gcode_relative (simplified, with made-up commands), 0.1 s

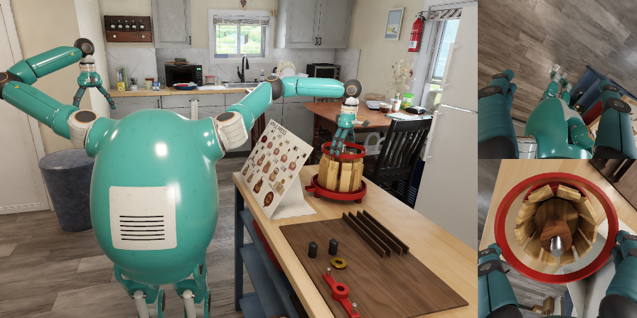R 208 -684 203, 0 1 -100, -76 65 1, 126, tips 0 -91 135, 12 89 137, -12 89 137. L 323 323 338, 0 0 -100, 64 -77 0, 126, tips 0 75 145, 12 -74 147, -12 -74 147. Base. Camera -942 -246 605, 93 -2 -36, -2 -100 1

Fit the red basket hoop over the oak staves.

T1 G91 G1 X0.1 Y-1.1 Z-1.1
